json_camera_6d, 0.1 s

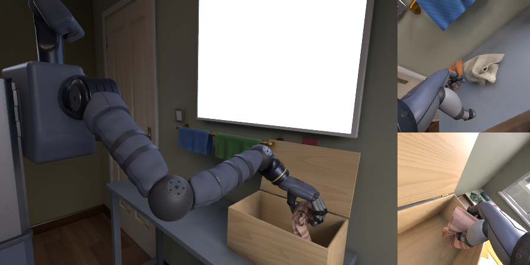R 313 249 659, 16 98 9, 92 -12 -37, 25, tips 15 28 125, 21 67 125, 4 68 126, -12 62 122, -28 65 109. L -313 193 1173, -1 99 15, -74 10 -67, 73, tips 15 -3 125, 21 -91 126, 4 -91 125, -12 -92 122, -28 -93 108. Camera 506, 1 -99 -15
{"right": {"position": [0.313, 0.249, 0.659], "rotation": [0.354, -0.139, 0.925, 0.922, -0.116, -0.370], "gripper": 0.025, "thumb": [0.015, 0.028, 0.125], "index": [0.021, 0.067, 0.125], "middle": [0.004, 0.068, 0.126], "ring": [-0.012, 0.062, 0.122], "little": [-0.028, 0.065, 0.109]}, "left": {"position": [-0.313, 0.193, 1.173], "rotation": [0.676, 0.118, -0.727, -0.736, 0.098, -0.669], "gripper": 0.073, "thumb": [0.015, -0.003, 0.125], "index": [0.021, -0.091, 0.126], "middle": [0.004, -0.091, 0.125], "ring": [-0.012, -0.092, 0.122], "little": [-0.028, -0.093, 0.108]}}

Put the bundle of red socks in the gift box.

{"right": {"position": [0.313, 0.256, 0.657], "rotation": [0.478, -0.124, 0.870, 0.858, -0.147, -0.493], "gripper": 0.023, "thumb": [0.015, 0.029, 0.125], "index": [0.021, 0.067, 0.125], "middle": [0.004, 0.069, 0.126], "ring": [-0.012, 0.063, 0.122], "little": [-0.028, 0.064, 0.109]}, "left": {"position": [-0.313, 0.193, 1.173], "rotation": [0.677, 0.117, -0.727, -0.736, 0.098, -0.669], "gripper": 0.073, "thumb": [0.015, -0.003, 0.125], "index": [0.021, -0.090, 0.126], "middle": [0.004, -0.091, 0.125], "ring": [-0.012, -0.092, 0.122], "little": [-0.027, -0.092, 0.108]}}
